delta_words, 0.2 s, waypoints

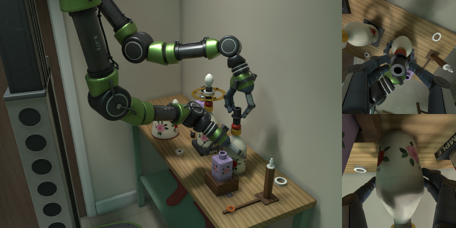R 225 698 1084, 59 73 34, -49 0 87, 84, tips 0 -50 145, 12 51 146, -12 51 146. L 230 533 1087, -6 100 6, 65 9 -75, 39, tips 0 29 145, 12 -27 146, -12 -27 147. Base. Camera 792, -1 44 90, 100 3 0

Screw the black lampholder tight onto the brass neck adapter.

R up 1 near 1 tipaway 0 close 14t500531497i500475498m500476498 L right 1 up 1 near 1 tipnear 1 ccw 20 tipright 1t500500500i500500500m500500500 B500500500
